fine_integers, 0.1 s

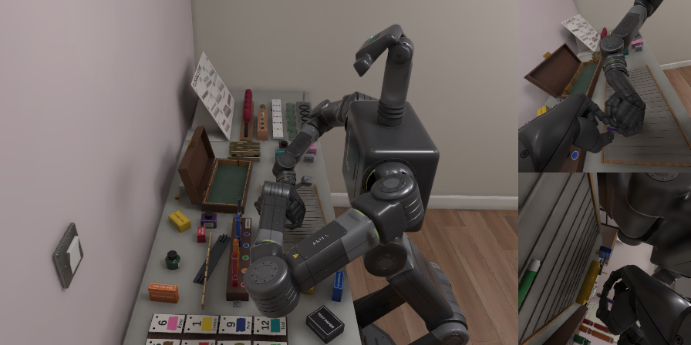R 246 -53 75, 49 76 -42, -83 55 2, 0, tips 19 38 106, 21 54 109, 7 45 63, -10 43 56, -22 41 51. L 256 -54 109, -27 -13 -95, -42 91 0, 6, tips 15 -31 124, 16 -60 126, 7 -44 74, -9 -40 65, -21 -39 59. Base. Camera 310 999 980, 1 -83 -56, -100 -2 2
24633,-5313,7479,-9660,18291,6436,0,1938,3835,10551,2065,5402,10863,676,4536,6298,-1025,4270,5623,-2210,4133,5119,25613,-5419,10885,6131,-27734,1020,601,1462,-3100,12436,1574,-6019,12571,660,-4382,7405,-936,-3977,6486,-2124,-3898,5908,0,0,0

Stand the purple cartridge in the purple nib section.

24637,-5308,7478,-9664,18293,6434,0,1996,4707,10051,1990,4689,10414,675,4542,6296,-1038,4290,5602,-2134,4134,5170,25607,-5412,10887,6134,-27734,1013,602,1562,-3200,12436,1564,-6104,12618,659,-4377,7414,-1036,-3977,6586,-2103,-3901,5942,-4,0,0
